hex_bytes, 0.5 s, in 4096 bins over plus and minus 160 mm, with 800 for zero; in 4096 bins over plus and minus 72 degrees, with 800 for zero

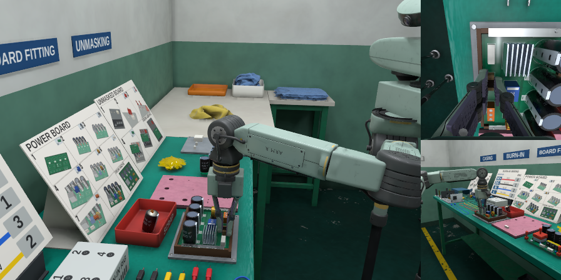R 43 498 815, 1 100 0, -99 1 10, 9. Base. Camera 543, 0 32 95, 100 -1 0

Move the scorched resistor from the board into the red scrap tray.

7FE7FF73B800800800FFF800800800
